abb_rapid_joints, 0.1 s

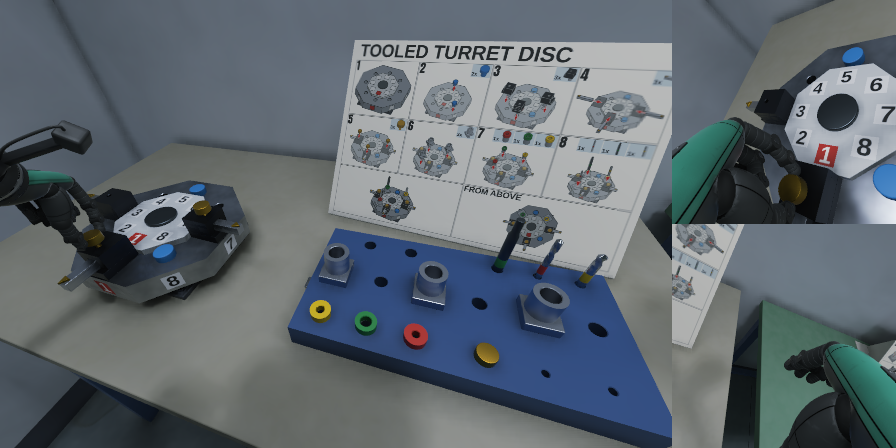R joints 116 87 -56 118 84 -112 48, 372 -401 306, 0 1 -100, 90 -43 0, 96, tips 15 -12 123, 21 106 124, 4 106 125, -13 107 122, -28 104 102. L joints 97 118 -78 131 66 -78 59, 351 508 103, 0 0 -100, -72 -69 0, 8, tips 6 -30 124, 26 -61 125, 7 -45 69, -10 -42 63, -22 -41 56. Torso joints 219. Base. Head 17 32. Camera 153 26 384, 72 25 -65, 29 -96 -5
T_ROB_R: MoveAbsJ [115.6,87.2,-55.8,118.1,84.0,-112.3,48.2], vmax, fine, tool0;
T_ROB_R: g_MoveTo 96.0;
T_ROB_R: Set_thumb [15.0,-12.0,123.1];
T_ROB_R: Set_index [21.1,105.6,124.2];
T_ROB_R: Set_middle [4.0,106.3,125.3];
T_ROB_R: Set_ring [-12.5,106.7,121.6];
T_ROB_R: Set_little [-28.1,104.4,102.2];
T_ROB_L: MoveAbsJ [97.4,118.0,-78.0,130.9,66.2,-77.6,58.7], vmax, fine, tool0;
T_ROB_L: g_MoveTo 7.5;
T_ROB_L: Set_thumb [5.7,-30.3,124.0];
T_ROB_L: Set_index [26.3,-61.1,125.5];
T_ROB_L: Set_middle [6.7,-44.5,68.8];
T_ROB_L: Set_ring [-10.0,-41.7,62.8];
T_ROB_L: Set_little [-21.6,-40.9,56.0];
Set_torso [219.0];
Set_base [0.0,0.0,0.0];
Set_head [17.2,31.8];

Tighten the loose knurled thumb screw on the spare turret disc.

T_ROB_R: MoveAbsJ [115.6,87.1,-55.8,118.1,83.9,-112.4,48.2], vmax, fine, tool0;
T_ROB_L: MoveAbsJ [97.4,118.1,-78.1,130.8,66.2,-77.5,58.6], vmax, fine, tool0;
T_ROB_L: g_MoveTo 0.0;
T_ROB_L: Set_thumb [8.0,-44.9,122.1];
T_ROB_L: Set_index [24.3,-47.1,122.5];
T_ROB_L: Set_middle [6.6,-44.6,68.3];
T_ROB_L: Set_ring [-10.1,-41.7,63.0];
T_ROB_L: Set_little [-21.0,-41.0,55.1];
